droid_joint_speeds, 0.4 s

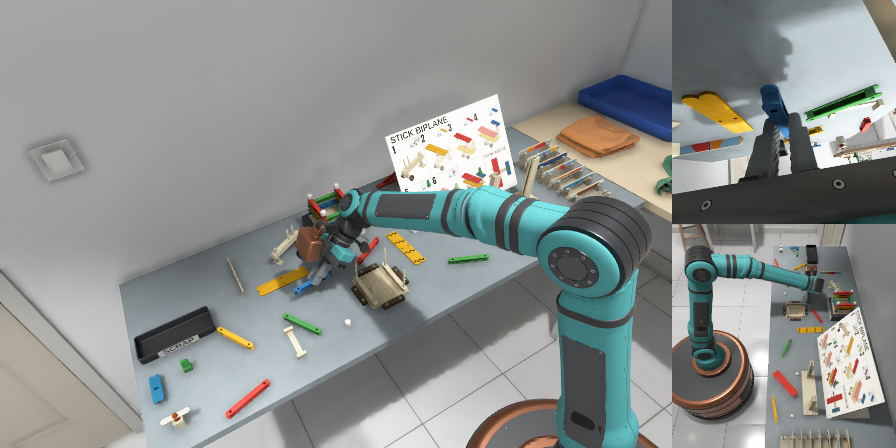R joints 9 12 106 50 64 -105, 773 42 51, 22 66 -72, -95 31 0, 11. Base. Camera 214 519 902, 51 -53 -67, -77 -63 -9

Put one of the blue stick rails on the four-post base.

[0.24, -0.18, -0.01, -0.08, 0.24, 0.04, 1.00, 0.000, 0.000, 0.000]
